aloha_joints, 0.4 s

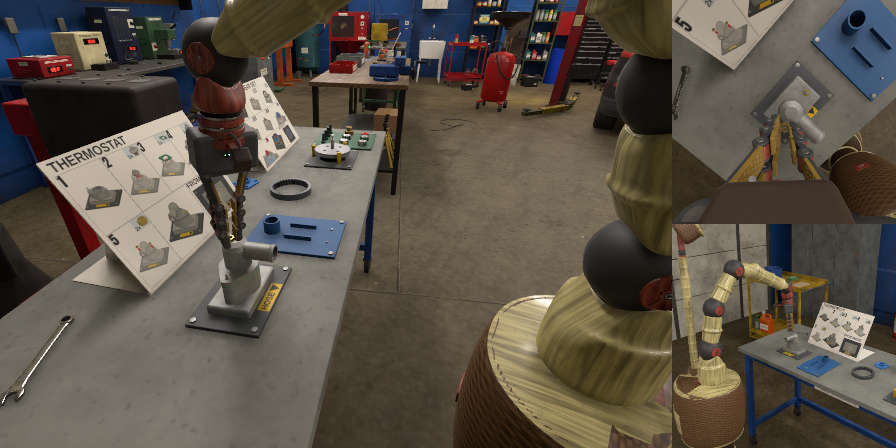R joints -19 11 16 91 -2 55 44, 602 186 1008, 11 0 -99, -40 -92 -5, 12. Torso joints 120. Camera 172 529 1325, 46 -73 -50, -84 -53 0
[-0.328, 0.197, 0.284, 1.592, -0.041, 0.957, 0.763, 0.09, 0.120]

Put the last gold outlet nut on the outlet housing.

[-0.353, 0.309, 0.293, 1.522, -0.010, 1.015, 0.646, 0.00, 0.119]
